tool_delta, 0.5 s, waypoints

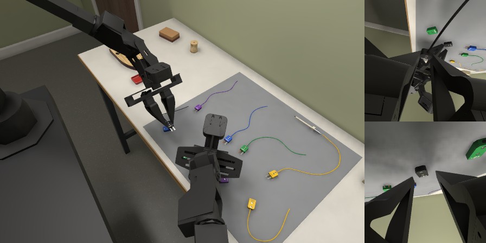R 70 542 322, 17 72 68, -97 -1 25, 32. L -41 469 375, 40 71 -58, 83 -1 56, 15. Camera 569, -1 78 63, 100 1 0

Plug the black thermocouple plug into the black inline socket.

R503500512500500500499 L500500500500500500490
